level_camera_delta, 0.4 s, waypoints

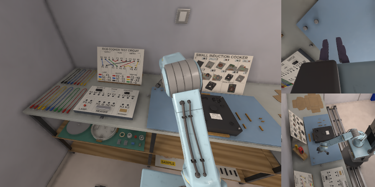R 184 469 621, 16 95 26, 85 0 -53, 19. Base. Camera 599, 0 67 74, 100 0 0

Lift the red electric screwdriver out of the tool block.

R533471533499453501536 B500500500
